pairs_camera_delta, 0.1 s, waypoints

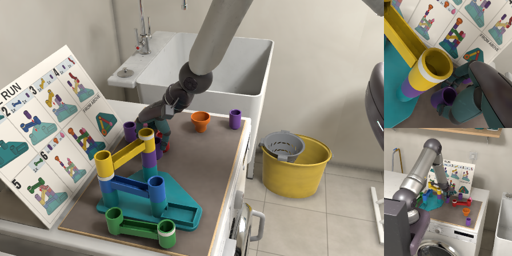R -100 42 954, 2 82 57, -94 -18 29, 27, tips 15 23 124, 24 64 126, 6 66 125, -10 40 59, -21 40 54. Base. Camera 1505, -2 -82 -57

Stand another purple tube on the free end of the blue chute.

position x=+59 y=-7 z=-37 rotation rx=-0.5 ry=+0.7 rz=+0.0 grip=-14 thumb thumb_x=+3 thumb_y=+27 thumb_z=-9 index index_x=-2 index_y=-15 index_z=-5 middle middle_x=+0 middle_y=-12 middle_z=-5 ring ring_x=+0 ring_y=+1 ring_z=-2 little little_x=+0 little_y=+1 little_z=-2
